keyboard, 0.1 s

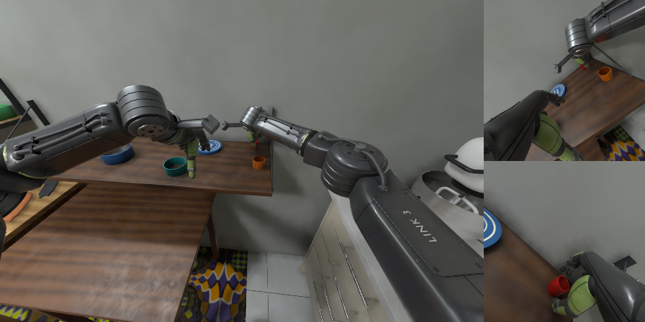R 58 343 633, 17 95 25, 6 -27 96, 53, tips 15 13 124, 24 81 126, 6 81 125, -10 40 66, -22 39 60. L -122 267 384, 3 99 12, -14 13 -98, 96, tips 15 12 123, 23 -105 124, 6 -106 125, -10 -40 67, -22 -39 60. Base. Head 0 35. Camera 1445, 0 58 82, 100 0 0

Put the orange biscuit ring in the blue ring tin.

R> x1
